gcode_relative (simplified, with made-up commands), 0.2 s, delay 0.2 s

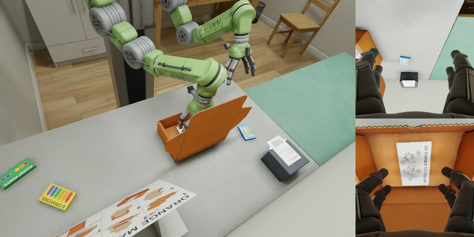R 583 1 939, 1 0 -100, 1 100 0, 96, tips 18 -56 146, 18 57 146, -18 56 146, -18 -56 147. L 477 289 1009, 39 2 -92, -1 100 2, 126, tips 18 74 147, 18 -74 146, -18 -74 147, -18 74 147. Base. Camera 910 -346 1554, -49 38 -78, 49 86 11

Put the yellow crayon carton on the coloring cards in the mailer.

T1 G91 G1 X-0.9 Y-59.8 Z10.0 A0.0 B0.0 C-6.1 S113.5
T2 G91 G1 X0.1 Y-0.7 Z0.1
